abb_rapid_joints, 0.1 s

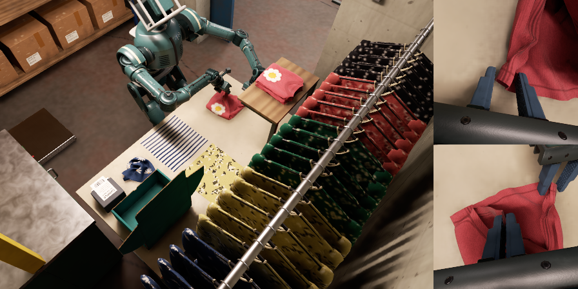R joints 86 9 -95 98 72 -57 1, 421 139 88, 19 47 -86, 98 -1 21, 4. L joints 64 43 -68 80 92 -77 -59, 530 191 24, -1 -41 -91, -100 1 0, 28. Torso joints 344. Base. Camera 1178 -892 1501, -33 42 -84, 76 65 3
T_ROB_R: MoveAbsJ [85.6,8.9,-94.9,98.0,72.0,-56.9,1.2], vmax, fine, tool0;
T_ROB_R: g_MoveTo 3.7;
T_ROB_L: MoveAbsJ [64.2,42.6,-68.4,79.6,91.6,-77.2,-59.2], vmax, fine, tool0;
T_ROB_L: g_MoveTo 28.3;
Set_torso [344.1];
Set_base [0.0,0.0,0.0];

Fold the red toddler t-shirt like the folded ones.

T_ROB_R: g_MoveTo 5.4;
T_ROB_L: MoveAbsJ [64.1,43.0,-68.4,80.7,91.4,-77.2,-58.5], vmax, fine, tool0;
T_ROB_L: g_MoveTo 16.2;
Set_base [-0.1,-0.2,0.0];
